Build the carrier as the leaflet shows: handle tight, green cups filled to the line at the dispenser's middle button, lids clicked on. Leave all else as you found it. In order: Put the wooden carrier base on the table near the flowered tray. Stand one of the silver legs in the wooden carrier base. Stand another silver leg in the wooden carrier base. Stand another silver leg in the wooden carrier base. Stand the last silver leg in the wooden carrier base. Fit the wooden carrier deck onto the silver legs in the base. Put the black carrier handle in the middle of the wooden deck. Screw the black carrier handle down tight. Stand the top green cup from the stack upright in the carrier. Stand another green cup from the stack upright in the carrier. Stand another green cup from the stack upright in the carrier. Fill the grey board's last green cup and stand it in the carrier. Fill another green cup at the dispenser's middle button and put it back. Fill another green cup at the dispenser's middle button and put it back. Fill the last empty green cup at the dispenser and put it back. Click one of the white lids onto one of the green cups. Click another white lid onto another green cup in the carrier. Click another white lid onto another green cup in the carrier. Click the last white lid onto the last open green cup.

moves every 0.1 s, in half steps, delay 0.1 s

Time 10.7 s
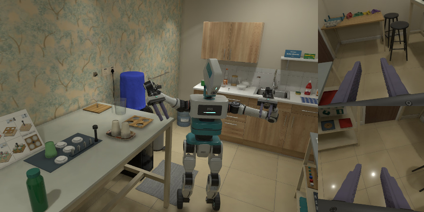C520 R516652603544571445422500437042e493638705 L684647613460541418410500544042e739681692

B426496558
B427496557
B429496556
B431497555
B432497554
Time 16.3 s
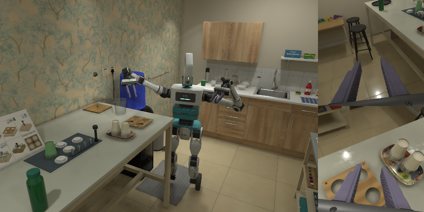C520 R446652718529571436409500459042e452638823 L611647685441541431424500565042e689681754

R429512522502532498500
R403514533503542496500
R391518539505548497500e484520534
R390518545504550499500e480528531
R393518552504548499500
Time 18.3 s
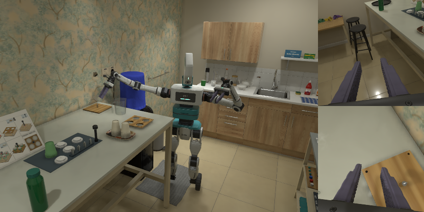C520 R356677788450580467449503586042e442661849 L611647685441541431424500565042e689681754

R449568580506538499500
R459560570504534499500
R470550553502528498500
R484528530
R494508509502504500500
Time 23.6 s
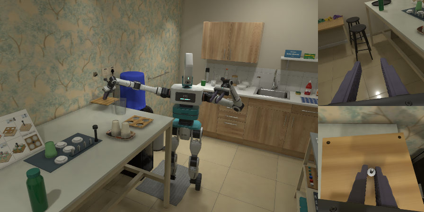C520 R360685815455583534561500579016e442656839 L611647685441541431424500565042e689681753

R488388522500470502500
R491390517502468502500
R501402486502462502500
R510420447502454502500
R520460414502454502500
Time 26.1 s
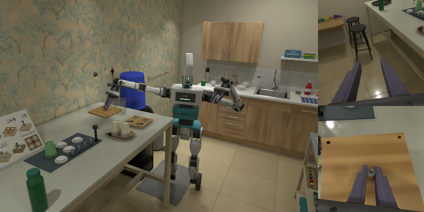C520 R383682717459582460429499570016e456652799 L611647685441541431424500565042e689681753

R486594510500520500500e474538522
R491574506500512500500e483530515
R497540506e488518508
R501510504500502500500e497504504
Re500498500
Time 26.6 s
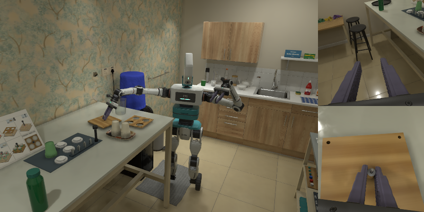C520 R380705718454582465439499579016e450661805 L611647685441541431424500565042e689681753

hold
hold
hold
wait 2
R502494502
hold
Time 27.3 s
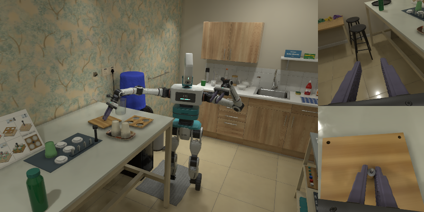C520 R380704718454582466439499579016e450661805 L611647685441541431424500565042e689681753

hold
hold
R502500500
R502506500
R502510500
R502510500
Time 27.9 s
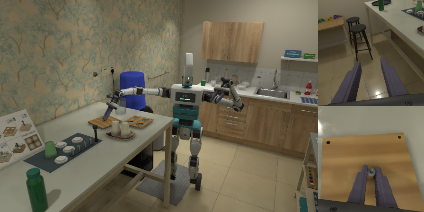C520 R380706718454582466439499579016e450661805 L611647685441541431424500565042e689681753

hold
hold
R502498500
hold
R500500500500500500526
hold
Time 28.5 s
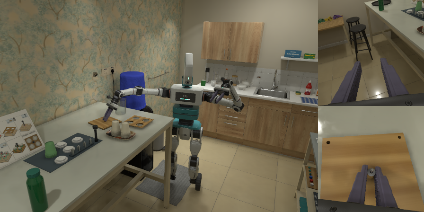C520 R380707718454582465439500579016e449662806 L611647685441541431424500565042e689681753

hold
hold
hold
hold
R500498500 L500494500
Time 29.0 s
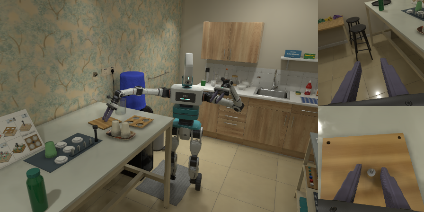C520 R380707718454582465439500579042e449662806 L611647685441541431424500565042e689681753

R500474500 L500470500
R502448500 L500444500
R510434500498496500500 L500432500
R522430500498490502500 L500438500
R551430499495480503500 L498462502
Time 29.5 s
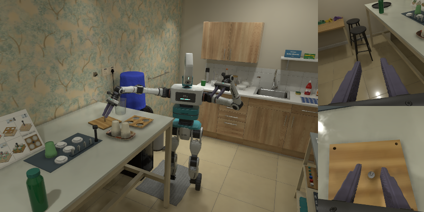C520 R382696718455582464438501578042e451658804 L611635685441541431424500565042e684675749

R580432498495470503500 L500486502
R594434499493464503500
R598436499493464503500
R598436499493464503500e490488545
R600436498493462503500e496486536
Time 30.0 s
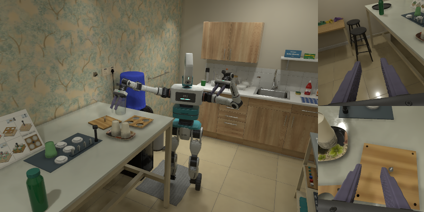C520 R404677718465577447418501557042e446654819 L611632685441541431424500565042e681672747

R600436498493462503500 L500500500
R600438500493462503500
R600436500494462501500
R596438499494462501500
R586444499493468503500
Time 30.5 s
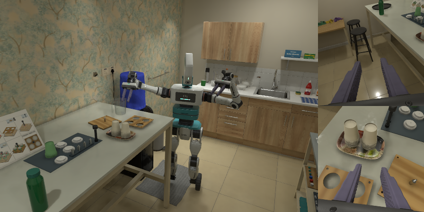C520 R431659718484572433403501525042e445651826 L611632685441541431424500565042e681672747

R567458500495474503500
R536476501
R512492500
R500500498500498498500
hold
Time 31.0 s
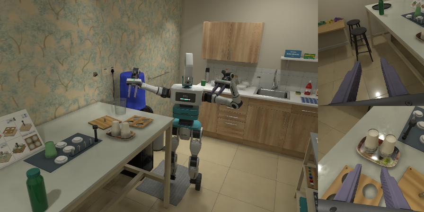C520 R443652717493570429400500510042e446649825 L611632685441541431424500565042e681672747

hold
hold
hold
R500502500
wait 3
B500500502
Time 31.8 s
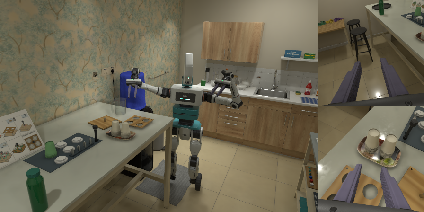C520 R443652717494571429400500509042e446649825 L611632685441541431424500565042e681672747

B500500510
B500500520
R502500498 B500500530
B500500540
R502500498 L502500500 B500500549
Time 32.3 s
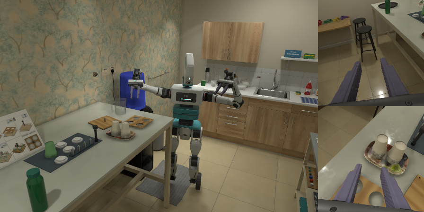C520 R451652708499571429400500502042e447649818 L622632688446541427420500560042e686672753

R502500498 L504500501 B500500557
B500500564
R502500498 B500500570
B500500574
B500500577
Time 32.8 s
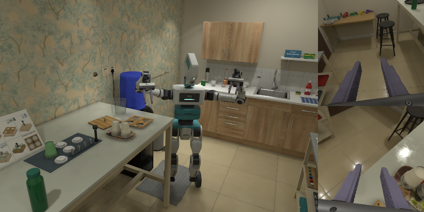C520 R486652681515571431402500479042e454649789 L656632702465541416408500539042e702672779

B500500579
B500500580
B500500578
B500500575
L500500500 B500500571
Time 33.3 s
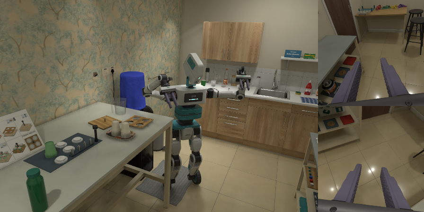C520 R536652661535571439413500451042e474649754 L692632731491541409400500510042e713672818

B500500566
B500500560
B500500552
R498500500 L498500500 B500500544
B500500534
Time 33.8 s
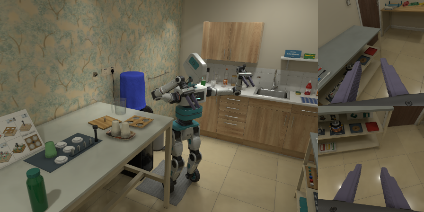C520 R577652656548571448427500432042e497649731 L713632760512541410401500487042e714672851

R496500499 L498500498 B500500524
B500500514
R496500499 L499500496
L498500498 B503500498
B508500494
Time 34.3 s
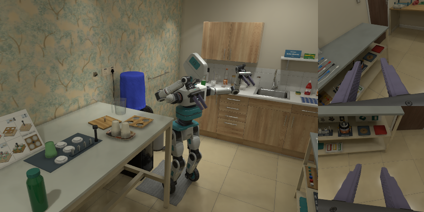C520 R588652656551571451431500428042e505649725 L718632768518541411402500481042e712672862

B513500491
B518500488
B523500485
B527499483
B531499480
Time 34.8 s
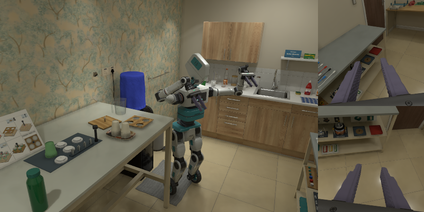C520 R585652648549570449428500431042e506650721 L720632754514541410401500485042e718672850

R498500500 B535499477
R498500500 L498500498 B540499474
B544499471
B547499469
B551499467
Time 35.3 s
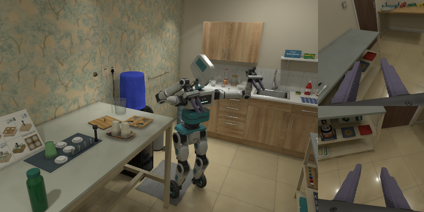C520 R578652630544570444422500438042e506650712 L723632723505541409400500495042e729672820

L500500498 B554498464
B557498462
R498502498 B560498460
B563498459
B566497457
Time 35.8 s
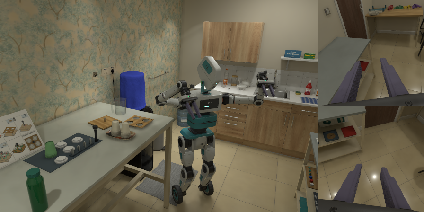C520 R565652606536570439413500450042e506650698 L722632677492541409400500509042e742672773

R500502498500502500500 B568497456
R498502498 B569497454
B571497453
B572497452
B573497452
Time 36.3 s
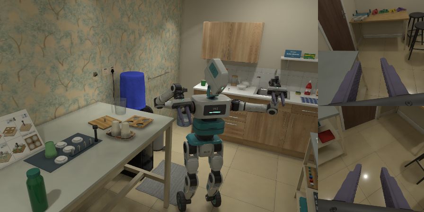C520 R545652580524570433406500466042e503650680 L712632622476541412403500526042e748672714

B574497452
B575497451
B574496451
B574496451
R498500502 B574497451
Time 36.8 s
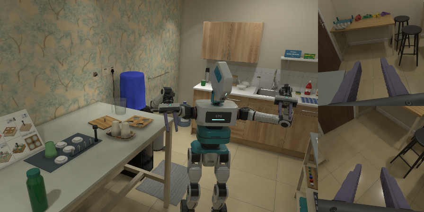C520 R519652555511570430401500484042e496650662 L690632566460541418410500544042e744672650

B573497452
B572497453
B570497454
B568497455
B566497456
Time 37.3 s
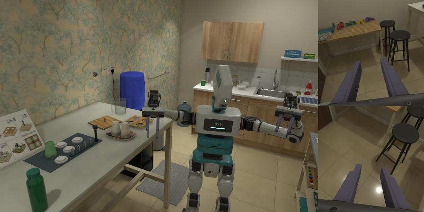C520 R490652536498570429400500503042e486650646 L660632516446541427419500559042e727672589

B565498457
R500500500 B562498459
B559498461
B556498463
B553498465
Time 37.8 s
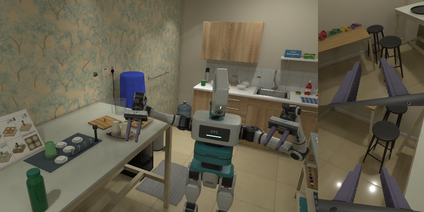C520 R462652525487570430402500518042e475650633 L627632478435541436430500571042e704672539

B549498468
B546499470
B542499473
B538499475
L502500502 B533499478
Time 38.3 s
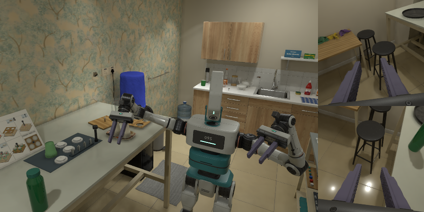C520 R440652519479570432404500530042e465650625 L599632454428541444438500579042e682672503

B529500481
R502498500 B525500484
R502498498 L504498501 B520500486
R502500498 B515500489
L502498502 B511500493
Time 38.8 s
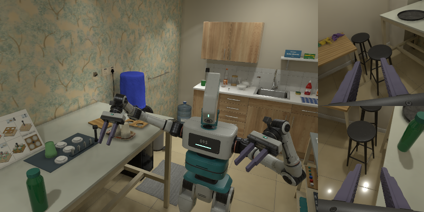C520 R428652517475571434407500536042e460649621 L582632442425541449444500583042e667672485

B507500496
B503500497
B503500493
B506500485
R498500500500498500500 B511500474
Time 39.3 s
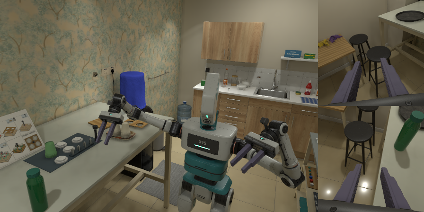C520 R425652519473570434407500538042e458649621 L577632440423541450446500584042e662672480

R496502499 L494502497 B516499465
R496502501500500500500 B520499456
B523499449
L498500502 B525499442
R500500500 B528498435
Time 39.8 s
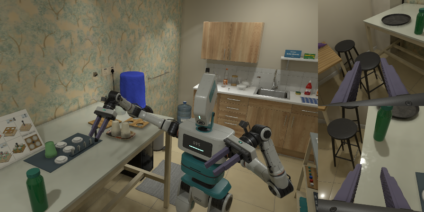C520 R409652538463570439414500552042e458650632 L546632435417541463460500592042e640672463

B530498430
R497502504 B532498426
L498500500 B533498422
B534497420
B535497420
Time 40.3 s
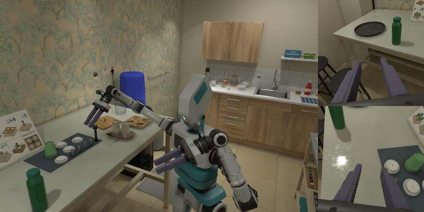C520 R389652577448570452432500573042e463650653 L493632440410541488487500599042e592672441

B535498420
B534498421
B533498424
B531497427
B529498432
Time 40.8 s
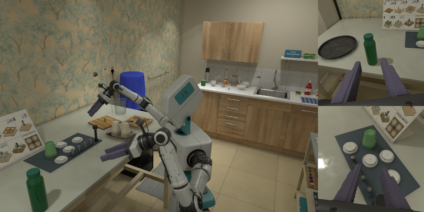C520 R381652622436570469457500590042e474650673 L439632461410541515517500599042e534672433

B527498438
B524499445
R500500498 L502500498 B521499452
R500500498 B517500460
B513500469
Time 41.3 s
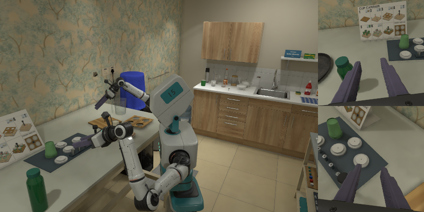C520 R383652656431570484477500597042e486650687 L406632486415541534537500593042e490672438

R501498496 L503500496 B509500478
B505500487
R500498498 L503498496
hold
hold
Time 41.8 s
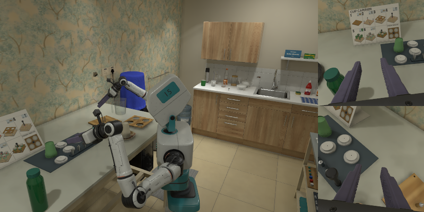C520 R385652664430570488483500598042e490650690 L399632493417541539542500591042e477672442

hold
hold
R499512469501498496500
R497526436499498494500
R484542418497508491500
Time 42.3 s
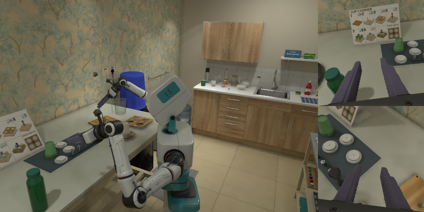C520 R385654659431572487482500598042e490649689 L399632493417541539542500591042e477672442

R473554416498520489500
R464562420500534490500
R457564425499544492500
R454564429499546494500
R454566431499548494500e431476410
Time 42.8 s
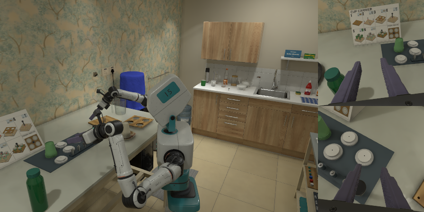C520 R376669638437577505510502599042e477645679 L399632493417541539542500591042e477672442

R456564429499548494500
R462564430499546494500
R486574445499542494500
R515578462499536494500
R538564491499520496500
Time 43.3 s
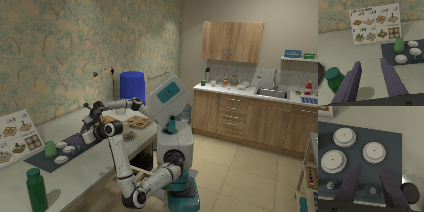C520 R368689621450581529550500586042e459643652 L399632493417541539542500591042e477672442

R549544509
R536522513
hold
hold
hold
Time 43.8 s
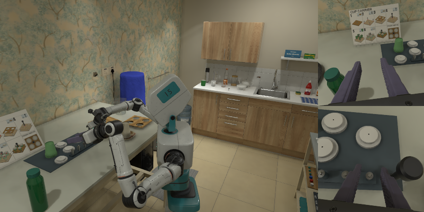C520 R376697621452582531555500584042e459646655 L399632493417541539542500591042e477672442

R500520502500500500500
R500540502
R500548500
R500544498
R500526500
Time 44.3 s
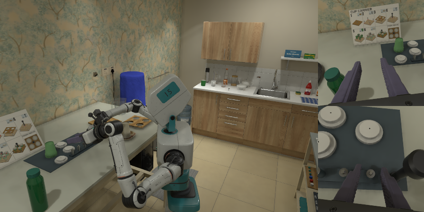C520 R376705621452582531555500584042e458648656 L399632493417541539542500591042e477672442

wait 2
R500500500500500500460
R500500500500500500460
R500500500500500500460
hold
R500500500500500500471
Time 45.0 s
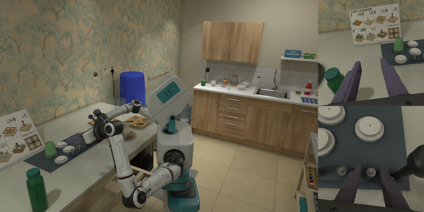C520 R376707621452582531555500584029e458650657 L399632493417541539542500591042e477672442

hold
hold
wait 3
R500478500
R498456500
R486442499500502500500
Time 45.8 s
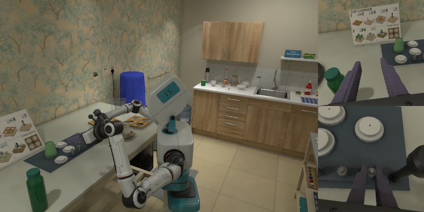C520 R376705621452582531555500584016e458649656 L399632493417541539542500591042e477672442

R471436503500504500500
R453426512
R446424527502496500500
R472442556502480502500
R505466584500462502500e549494598
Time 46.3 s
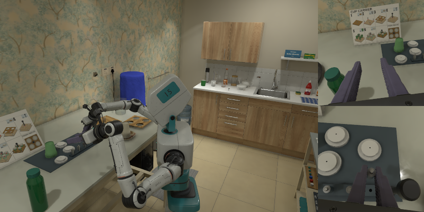C520 R367687624453583532555499583016e457644648 L399632493417541539542500591042e477672442

R528484601500452502500
R537492600500450500500
R537500596500452500500
R540508595498454498500
R541518597500454498500
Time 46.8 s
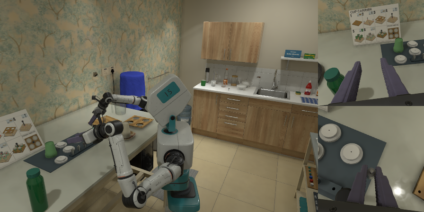C520 R373682649443581510517500599017e474648678 L399632493417541539543500590042e477672442

R539526597500456500500
R540534593500460500500
R540540591500464498500
R541542589500464498500
R539544586502466500500
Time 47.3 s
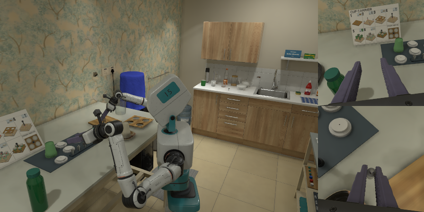C520 R385690675444582487478500598017e492661694 L399632493417541539543500590042e477672442

R532546569502474500500
R522544545502482500500
R508526522
R503508509500498498500
hold
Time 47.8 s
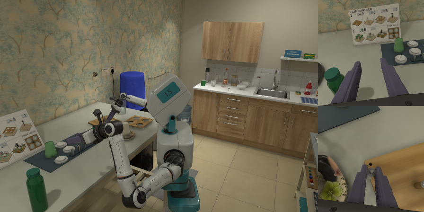C520 R392701691447582476458499591017e499668698 L399632493417541539542500591042e477672442

hold
R481504491
R465508481e476488487
R463512479
R471512482
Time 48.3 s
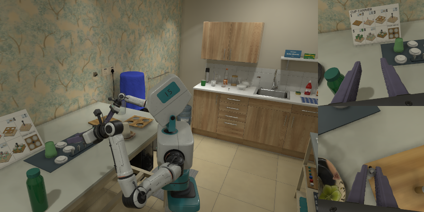C520 R388702689449582476458500591017e495666696 L399632493417541539542500591042e477672442

R483516491500500502500
R494518497
R500520500
R500518500
R500518500
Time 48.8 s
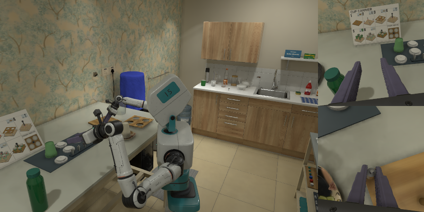C520 R384705687447582476458500591017e493666695 L399632493417541539542500591042e477672442

hold
R500504500
hold
R500504500500500498521
hold
hold
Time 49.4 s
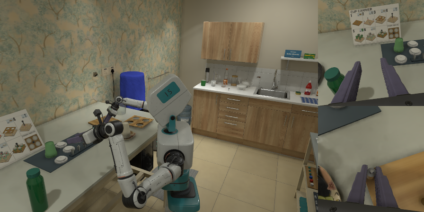C520 R384707687448582476458500591017e492667695 L399632493417541539542500591042e477672442

hold
hold
hold
R500494498
R500474498500500502500
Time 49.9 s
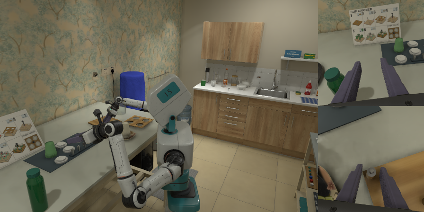C520 R384708687448582476458500591038e492667695 L399632493417541539542500591042e477672442

R496452497500500502503
R484446485
R469450468500502500500
R451460444500504498500
R438466426501508494500
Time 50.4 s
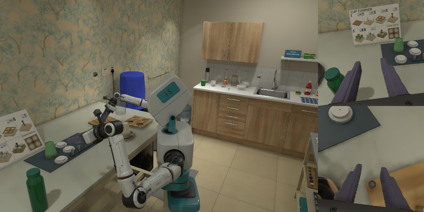C520 R380696682447582476458500591041e488663692 L399632493417541539542500591042e477672442

R443478412502518488500
R456492405501530484500
R470502399501538482500e445462435
R478508398504540480500e447462425
R484510396505540483500
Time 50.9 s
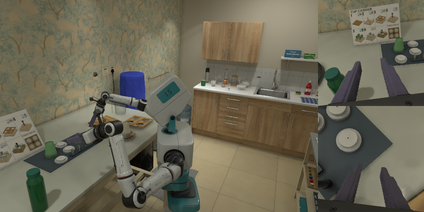C520 R367692656455589489482503598041e470654677 L399632493417541539542500591042e477672442

R489512394505536485500
R497510392504530489500
R506510391503524492500
R514510391501518496500
R521510394500512498500
